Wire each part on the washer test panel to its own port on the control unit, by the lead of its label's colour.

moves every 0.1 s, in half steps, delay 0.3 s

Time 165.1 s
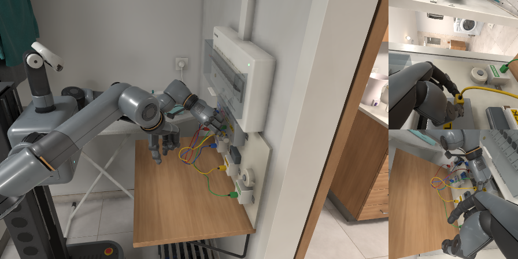C530 R483623418504600494546503589017t517523623i526570625m506544574r487540566e402607357 L532634476572569509467523592004t519468623i525438625m506455564r486457556e442644557

hold
hold
hold
hold
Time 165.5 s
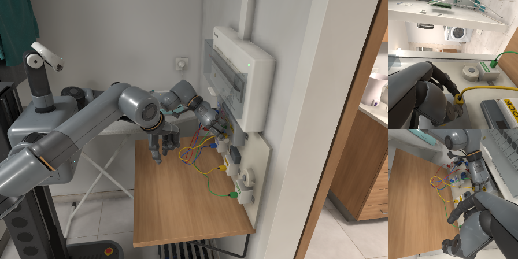C530 R483623418504600494546503589017t517523623i526570625m506544574r487540566e402607357 L534637478573568507476515596004t518468623i525438624m506455564r486457556e442642559

hold
L498498499
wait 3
L502500501495494497500
L504502501492488494500
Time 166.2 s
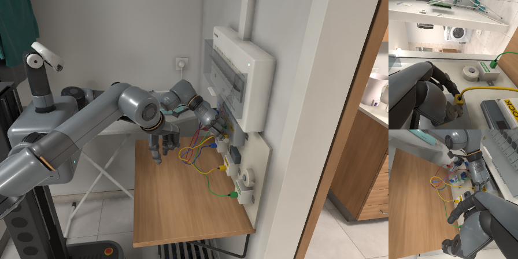C530 R483623418504600494546503589017t517523623i526570625m506544574r487540566e402607357 L534637478573568507476515596004t518468623i525438624m506455564r486457556e442642559

L504502501495490495500
hold
L504500501
L507500502
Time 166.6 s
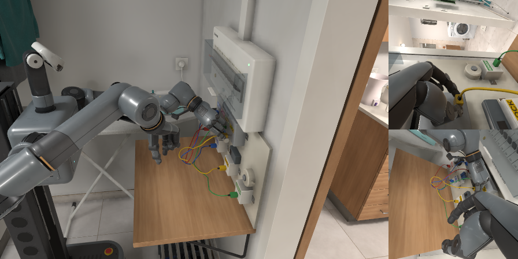C530 R483623418504600494546503589017t517523623i526570625m506544574r487540566e402607357 L535637478574567509471519594004t518468623i525438624m506455564r486457556e441644559

L509500502
L509500502
L512502505t502488497i499511497
L514504506t502485495i499513495
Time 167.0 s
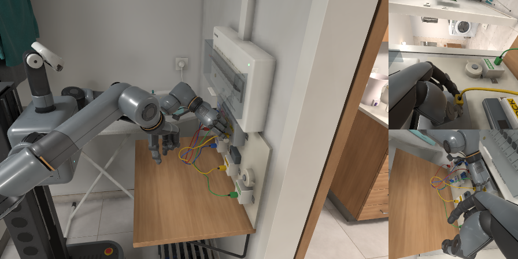C530 R483623418504600494546503589017t517523623i526570625m506544574r487540566e402607357 L536637479574567509471519594004t518468623i525438624m506455564r486457556e442644559

Lt502483494i499515494
L512506505t502481493i498518493
Lt502479492i498520492
Lt503476491i498522491
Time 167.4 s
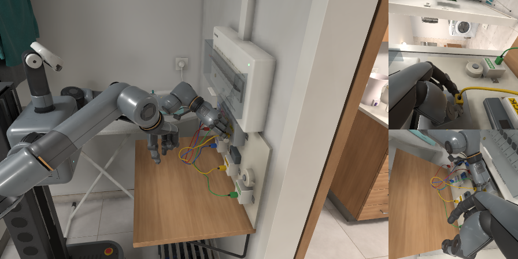C530 R483623418504600494546503589017t517523623i526570625m506544574r487540566e402607357 L537637479574567509471520594004t518468623i525439624m506455564r486457556e442644558

hold
Lt504477491
L516506506
L521508509
